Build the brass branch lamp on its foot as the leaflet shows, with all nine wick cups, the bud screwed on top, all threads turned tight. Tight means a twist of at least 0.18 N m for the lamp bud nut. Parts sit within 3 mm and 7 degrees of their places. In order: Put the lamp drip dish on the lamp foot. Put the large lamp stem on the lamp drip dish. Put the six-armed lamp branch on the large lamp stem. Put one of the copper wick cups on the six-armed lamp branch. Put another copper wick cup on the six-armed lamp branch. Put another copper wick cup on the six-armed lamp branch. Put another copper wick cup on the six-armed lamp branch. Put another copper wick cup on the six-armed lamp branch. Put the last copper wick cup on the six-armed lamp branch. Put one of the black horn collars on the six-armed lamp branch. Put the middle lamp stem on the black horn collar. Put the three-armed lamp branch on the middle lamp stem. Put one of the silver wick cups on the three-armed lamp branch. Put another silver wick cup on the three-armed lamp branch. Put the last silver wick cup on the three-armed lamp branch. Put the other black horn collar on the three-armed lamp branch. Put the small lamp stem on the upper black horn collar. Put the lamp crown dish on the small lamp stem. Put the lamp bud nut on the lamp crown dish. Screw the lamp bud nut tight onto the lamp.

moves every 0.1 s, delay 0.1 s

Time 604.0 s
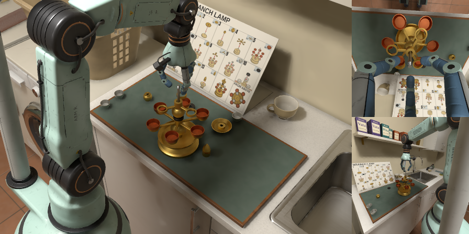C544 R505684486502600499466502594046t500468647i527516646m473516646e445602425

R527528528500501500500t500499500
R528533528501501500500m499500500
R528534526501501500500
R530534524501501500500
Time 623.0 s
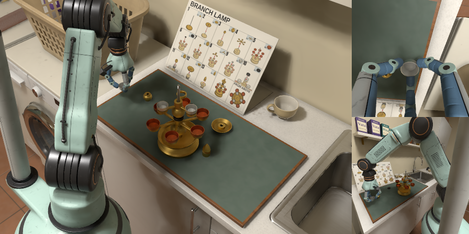C544 R457727538500600501459500591031t500476646i519511645m479513646e449616464

R537471478499500500500
R536471479
R536471479
R536471479
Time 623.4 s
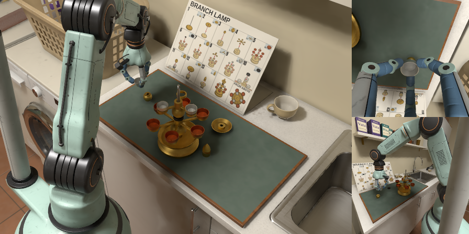C544 R471715530500600500459500591030t500476646i519511645m479512646e452611455

R536470479
R537470479
R536472479
R535473476
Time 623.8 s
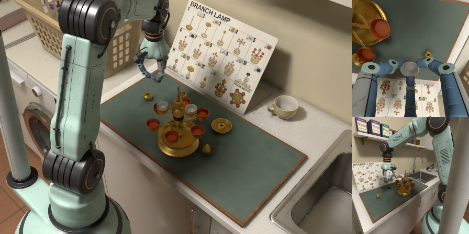C544 R489700519500600500459500591030t500476646i519511645m479513646e454607444

R532475471
R527481465
R521487463
R513493468
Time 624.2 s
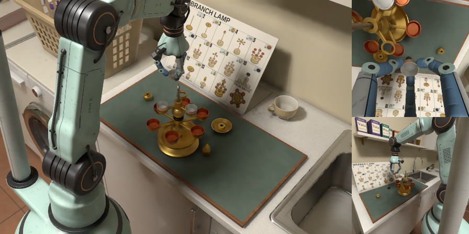C544 R502691505500600500459500591030t500476646i519511645m479512646e453605436

R506498476
R502500488
hold
hold
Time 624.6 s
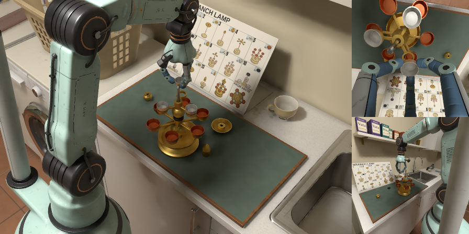C544 R505690496500600500459500591030t500476646i519511645m479512646e451604432

hold
R501506500
R502512499
R502515499
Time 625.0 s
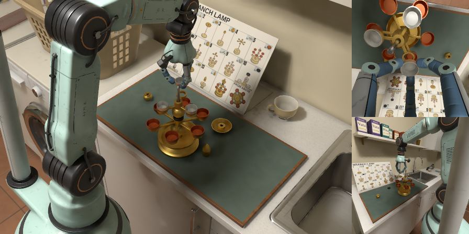C544 R505692496500600499459501591030t500476646i519511645m479513646e452604433

R502515500
R501514500
R500513500
R500509500
